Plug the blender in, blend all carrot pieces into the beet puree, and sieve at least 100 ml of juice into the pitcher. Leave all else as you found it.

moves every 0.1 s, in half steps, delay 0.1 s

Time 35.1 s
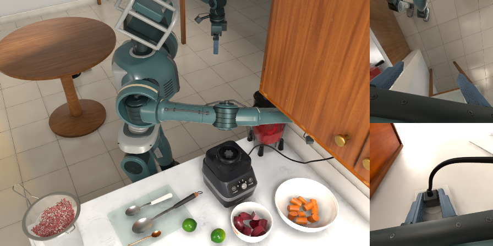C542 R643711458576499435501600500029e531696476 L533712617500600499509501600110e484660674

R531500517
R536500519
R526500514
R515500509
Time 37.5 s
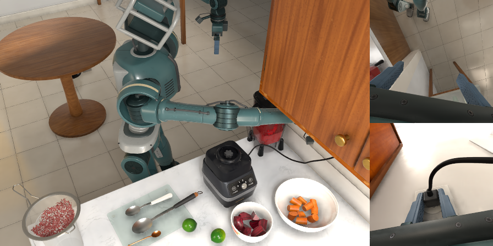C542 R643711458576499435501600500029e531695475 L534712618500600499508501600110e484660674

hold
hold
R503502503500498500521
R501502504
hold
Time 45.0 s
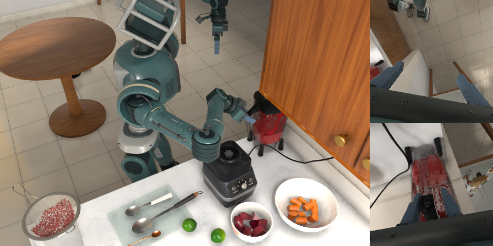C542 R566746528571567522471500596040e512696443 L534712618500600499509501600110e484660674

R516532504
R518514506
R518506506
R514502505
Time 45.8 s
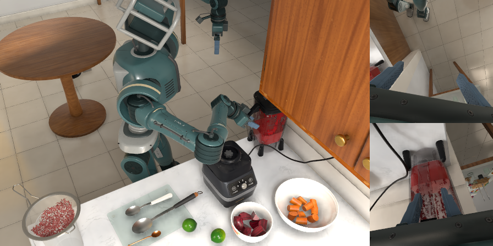C542 R570753529571567522470500596040e515702445 L534712618500600499509501600110e484660674

hold
hold
hold
hold
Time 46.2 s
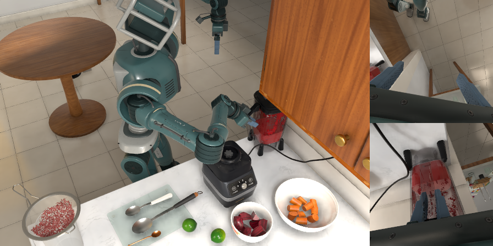C542 R570753529571567521471500596016e515702446 L534712618500600499509501600110e484660674

hold
hold
hold
hold
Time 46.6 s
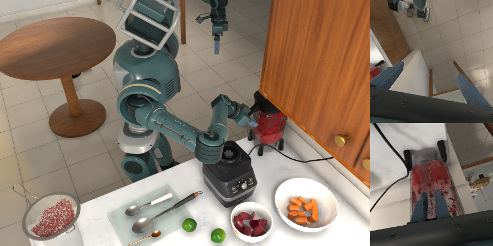C542 R570753529571567521471500596016e515702446 L534712618500600499509501600110e484660674

hold
hold
hold
L501500502
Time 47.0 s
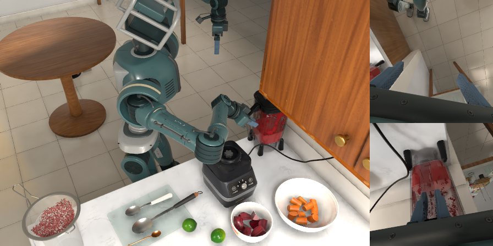C542 R570753529571567521471500596016e515702446 L534712618500600499509501600110e484660674

L502498506498500499500
L505496511495498497500
L506496515493498498500e485514514
L505496519491498498500e481516515
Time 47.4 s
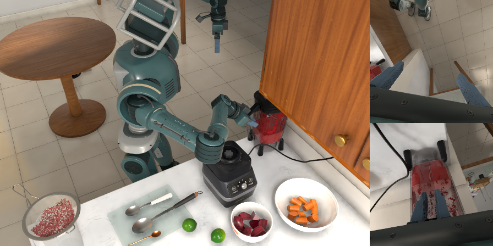C542 R570753529571567521471500596016e515702446 L534712619501600497508503600110e483662676

L506494521489498497500e478524518
L508494523486500495500e477534523
L509496525484500494500e477540523
L509498527482500494500e479548524
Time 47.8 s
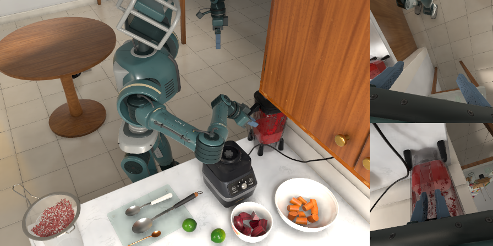C542 R570753529571567521471500596016e515702446 L536711624504599487508513599110e479667680

L509500525482504494500e483554523
L511504520480506495500e489560521
L512506515478508493500e492562519
L515508511477512492500e500568516
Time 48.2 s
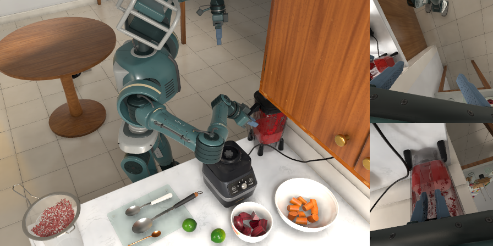C542 R570753529571567521471500596016e515702446 L538711629508596471512528595110e475680685

L518510504477516492500e512576513
L521514494475518492500e521574509
L522514482475522490500e533570500
Re502502499 L525510471479528489500e544570495
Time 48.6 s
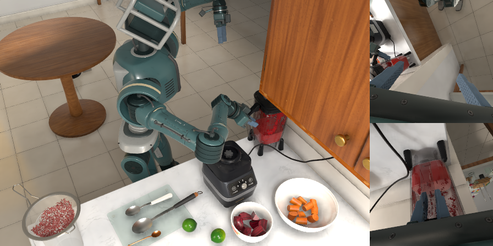C542 R570753529571567521471500596016e515701446 L542714628509588453526544586110e478696688

L527510462480532489500e555564488
L530504449482536486500e563556481
Re500494500 L529500439484538486500e575548472
L531494428488540485500e584536464
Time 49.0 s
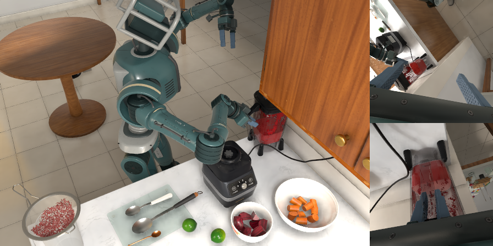C542 R570753529571567521471500596016e515702446 L548715618502579439551552569110e489710685

L529492420492542484500e588518456
R500498500 L525488415496542485500e585508453
L524482411500540484500e587490446
L519480408504538482500e584480441
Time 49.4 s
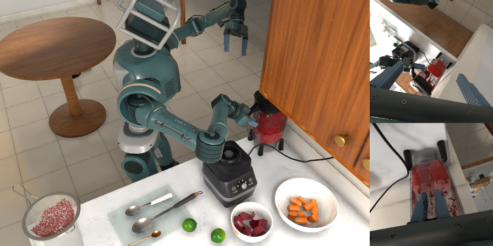C542 R570753529571567521471500596016e516701446 L554713600491576436575547545110e509715675

L515478409508538481500e577466439
L512478410512536482500e570452436
L506478414516534481500e566444429
Re499502498 L503480418518532481500e554438430
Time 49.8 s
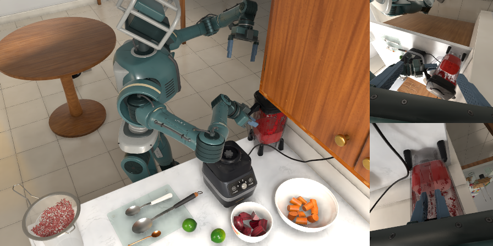C542 R570753529571567521471500596016e515701446 L557708579484582446591533524110e526707661

L501480423521528478500e542434433
L498482430523524477500e532428434
L497486441524522479500e523430436
L499486449524520479500e513434441
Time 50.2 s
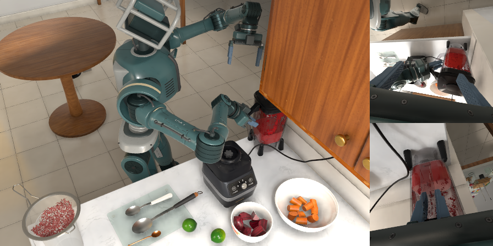C542 R570753529571567521471500596016e515701446 L557704563488593464599515507110e537692645

L500486454524518479500e506436445
L501488463524514479500e501440448
L500488469522512480500e496444453
L500490475520510482500e492450461
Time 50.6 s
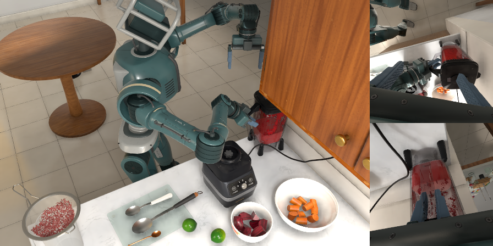C542 R570753529571567521471500596016e515701446 L557701554500598483600499496110e538678632

L501492481517508485500e491458465
L502492485513506488500e490466471
L501492489512504489500e492472477
L502494493508502492500e494480483
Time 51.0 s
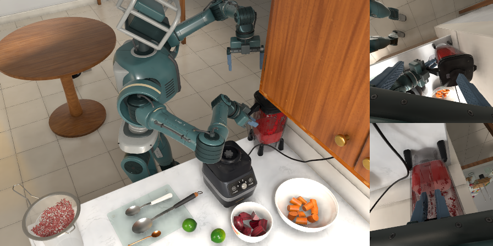C542 R570753529571567521471500596016e515701446 L557700550510599495599489489110e537668624

L501498496505502495500
hold
hold
hold
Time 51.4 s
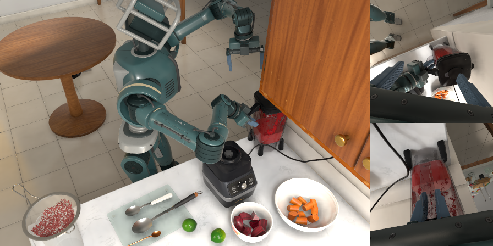C542 R570753529571567521471500596016e515701446 L557699549514599498598486488110e536666622

R500488500503500495500 L507504488500500500494
R500478500502502493500 L514508476
R494472500504508491500 L521514461
R487470499505516486500 L525518454
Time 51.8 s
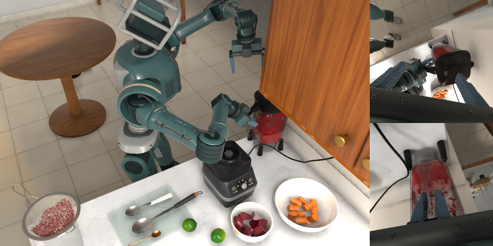C542 R570752529570568520473500596016e515701446 L560700545514599498598486488104e536666619

R482478501502522485500 L527520452
R477486498501526489500 L527520452500498500500
R473482499502526493500 L529520451
R474482496504524491500 L527518452e498506447
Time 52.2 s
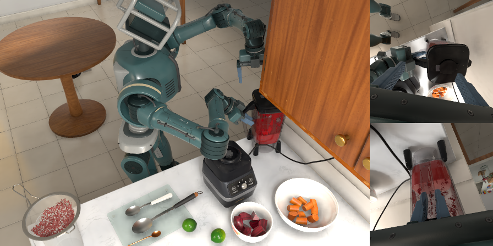C542 R566750529574567506491501600016e519702450 L566705535513599499598487488104e538668607

R474488496501524489500 L518514460e497504455
R477492498500524492500 L513510472e496504468
R482498501500516494500 L509506487
R490506501501508496500 L501500498
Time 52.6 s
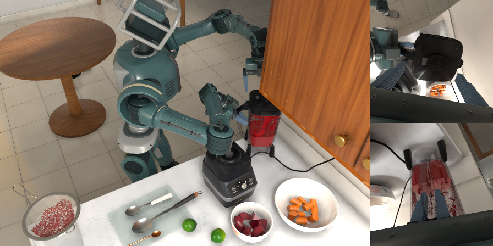C542 R560750528574567493510500599016e524704457 L571708527513599499598486488104e537670597

R494510500499504498500
R498508499
R498504501
R498500501
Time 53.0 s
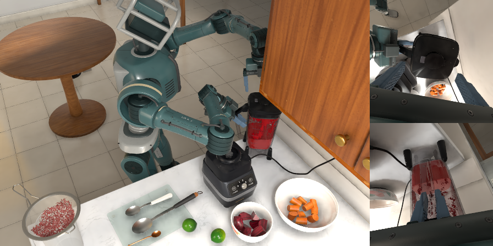C542 R559753528573567491513500599016e524706459 L571708527514599498598486488104e537670597

hold
hold
L498516501
L496534501500498500500
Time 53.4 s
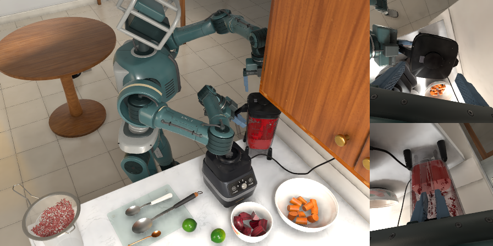C542 R559753528574567491513500599016e525706459 L571708527514599498598486488104e537670597

L497550503
L497558503500496500500
L497552503
L498540501
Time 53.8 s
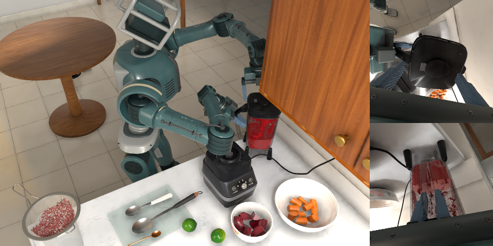C542 R559753528574567491513500599016e525706459 L570720527514599499599486490104e539675599

L498530501
L498526501
L500514500
hold
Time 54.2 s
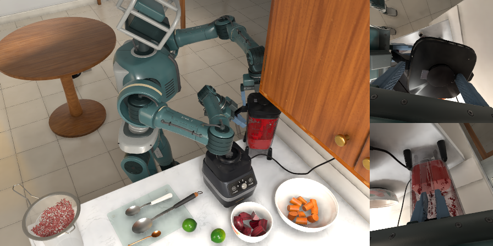C542 R559753528574567491513500599016e525706459 L570726527514599499598486491104e541679600

hold
L500506500501500502466
hold
hold
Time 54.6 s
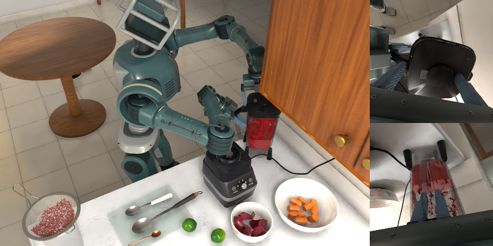C542 R559753528574567491513500599016e525706459 L570726527515599499598485491097e541678600

L498506501
hold
hold
hold
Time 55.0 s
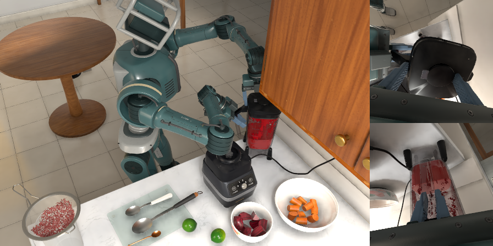C542 R559753528574567491513500599016e525706459 L570726527515599499598484490091e541678600

hold
hold
hold
L500498500
L500490500
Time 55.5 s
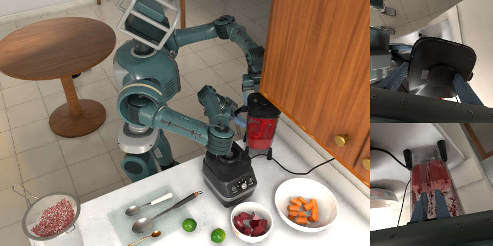C542 R559753528574567491513500599016e525706459 L570726527515599499598484490091e541678601

L500482500
L498472501e495482495
L496464501e492476494
L498462499
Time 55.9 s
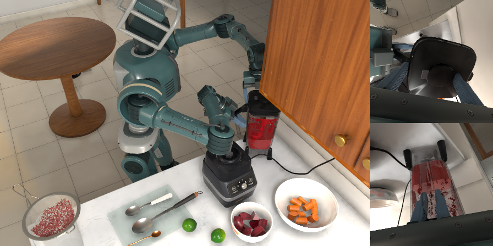C542 R559753528574567491513500599016e525706459 L570721527514599499599486491091e540677600

L498460499
L500464500
L500480500
hold
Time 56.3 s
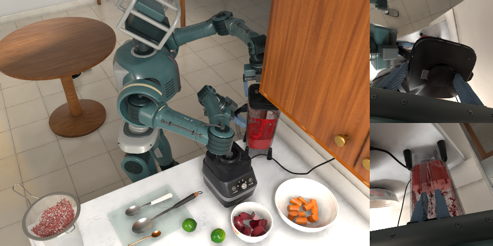C542 R559753528574567491513500599016e525706459 L570714527514599499599486491091e539673599

L500498500
hold
R502504499500500500528 L499496502
R500502500 L494488510
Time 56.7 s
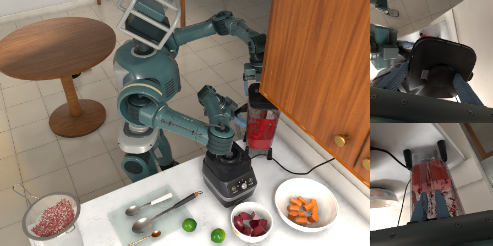C542 R559753528574567491513500599016e525706459 L570713527514599499599486491091e538672598

R498500501 L490478523
L486480555
R497498503 L481488586
R486492504 L479494601e496494602
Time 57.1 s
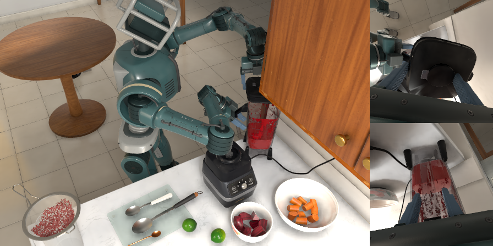C542 R559753528574567491513500599044e525706459 L567710536514599499599486491091e539671605

R476480504 L477496603e488496604
R472454503500496500500 L478496605e483504602
R472430503500490500500 L476498606502500499500e477510601
R476412504500488500500 L476500606501498498500e470512599
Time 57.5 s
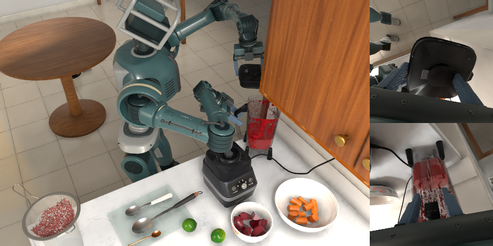C542 R554745529574567493510500599044e525703460 L562709559514599499599486491091e537671628

R480402503500486500500 L474502604501496496500e463514596
R484402502500488500500 L471508603501492496500e454516595
R487414497502492501500 L471512603500488494500e448520592
R497446480507506502500 L469512601502486491500e441524590
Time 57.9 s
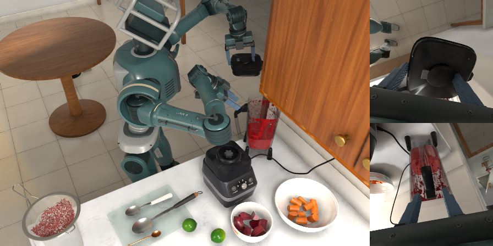C542 R550724530574567500501499600044e522692456 L557710581517598499598482495091e529674650

R505480464513522503500 L468512599502484491500e435528585
R511498454518530504500 L468514599502484491500e426532581
R513502453518530506500 L468514599499484490500e418536575
R511504454518530506500e473496468 L468514599499486490500e412542568
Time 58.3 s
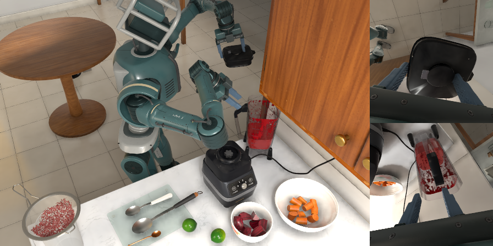C542 R551720522572570496516488598044e518690450 L550713604525597502597475506091e514680669

R509504454518532506500e471486468 L470512592502486491500
R510502452518532506500e472496472 L477510568502490493500
R512502451518532506500e474506474 L486506541501494496500
R512506451518530506500 L495502520
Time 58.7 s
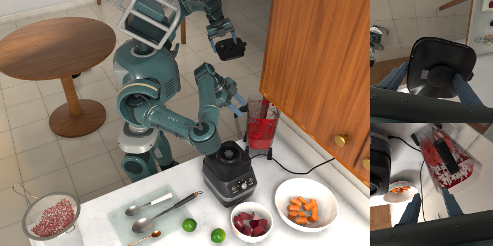C542 R553720512567573490540476589044e512689443 L544716622531595504594469515091e496689682

R510506452516530504490
R512508449518530504500
R514512449520530505500
R516516444520530505500
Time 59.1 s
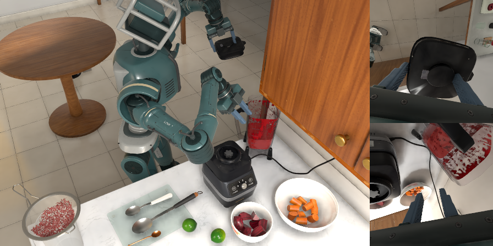C542 R555722500561578485560467573034e506692437 L544716623531595504594469515091e494691683

R518520442520530505500
R519524439520528505500
R521524439520528505500
R523524436521530503500
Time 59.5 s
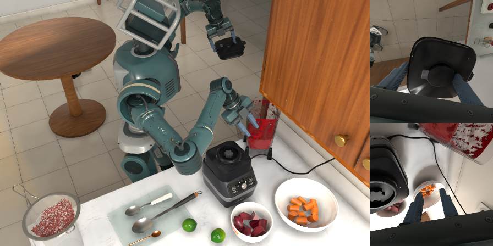C542 R559727487555582485575460552034e497697431 L544716623531595504594469515091e494691683

R521526437521530503500
R521526437522528505500
R523526436522528505500
R523530436520528505500
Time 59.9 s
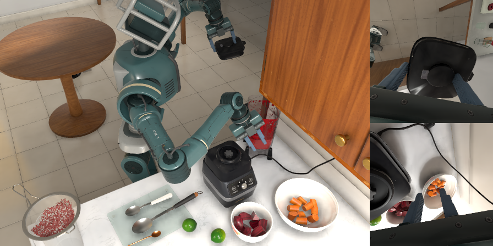C542 R564732473549586488586455526034e488700426 L544716623531595504594469515091e494691683

R521532437519526503500
R518540435518524504500
R517550431516522504500
R517560429515520502500
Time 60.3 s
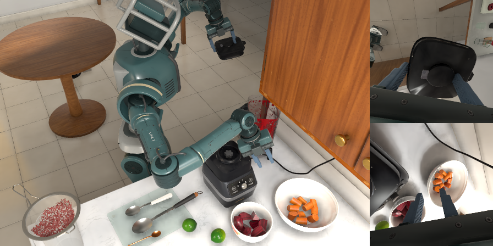C542 R568741458544589491590456503034e482703423 L544716623531595504594469515091e494691683

R515568430513518501500
R518572444509512502500e489508497
R523570463506508500500
R522554482
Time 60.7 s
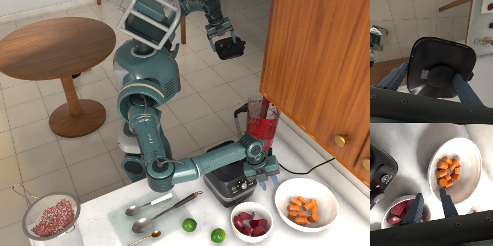C542 R572756444542591494590458488034e478706422 L544716623531595504594469515091e494690683

R515538494
R508518498
hold
hold
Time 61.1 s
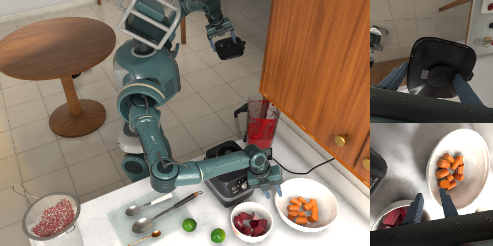C542 R575763443542591494590458487034e480708423 L544716623531595504594469515091e494690683

R502512508
R505524511
R510532508
R513534503
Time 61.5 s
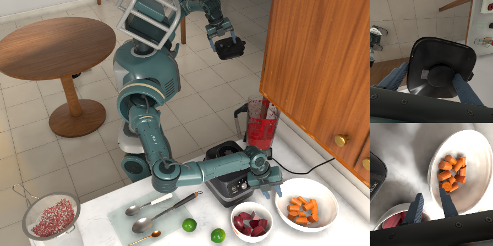C542 R576767444542591494590458487034e481709424 L544716623531595504594469515091e494690683

R515536500
R516536500
R518536497
R516536498
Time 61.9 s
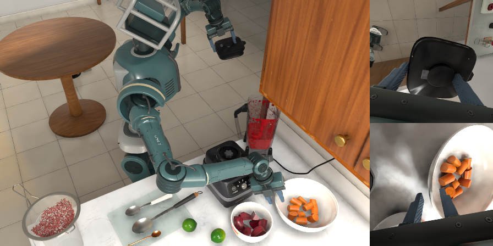C542 R579775444542591494590458487034e485712425 L544716623531595504594469515091e494690683

R514530498
R510524499
R506514498
hold
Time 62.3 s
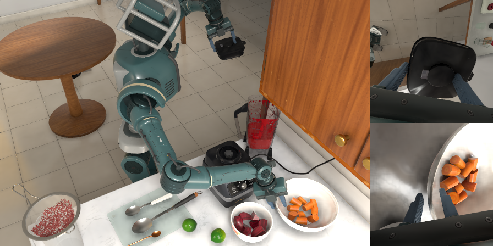C542 R582781444542591494590458487034e488715427 L544716623531595504594469515091e494690683

hold
R500498500500500500466
hold
hold
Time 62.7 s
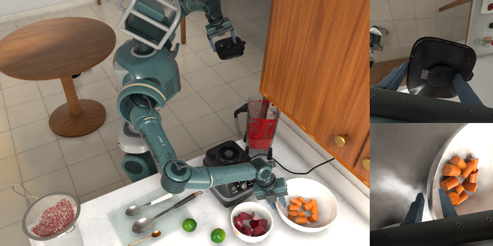C542 R582781444542591494590458487031e489715427 L544716623531595504594469515091e494690683

hold
hold
R501498498
hold
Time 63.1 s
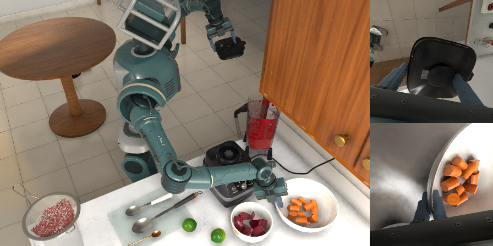C542 R582781444541591494590459487008e489715427 L544716623531595504594469515091e494690683

hold
hold
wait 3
R497484495
R492468492
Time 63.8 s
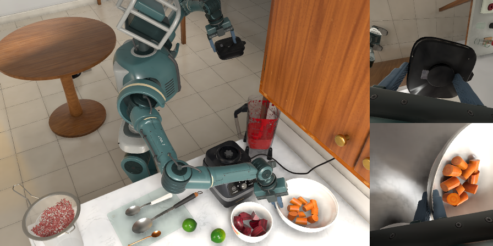C542 R582781444541591494590459487008e489715428 L544716623531595504594469515091e494690683

R491448490
R483434490498498492500
R467420486498496494500
R459414484498492494500
